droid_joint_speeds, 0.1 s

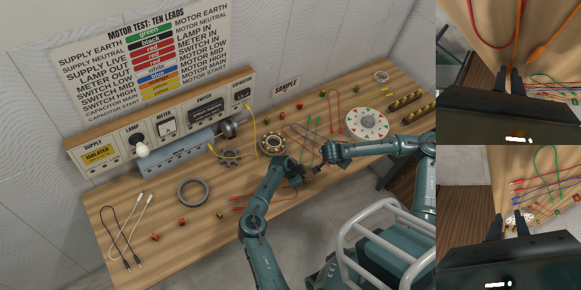R joints 111 48 -112 113 76 -105 134, 450 -315 153, 15 -56 -81, 96 27 -1, 26. L joints 81 -10 -96 49 116 -60 -61, 482 -197 32, -18 -54 -82, 94 -33 1, 12. Torso joints 366. Base. Camera 63 435 1288, 49 -27 -83, -50 -87 -1

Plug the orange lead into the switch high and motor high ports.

[0.39, 0.23, -0.24, -0.09, 0.33, -0.19, 0.21, 0.76, 0.38, 0.50, 0.06, 0.89, 0.03, -0.02, 0.47, 1.00, -0.007, 0.000, 0.000, 0.00]
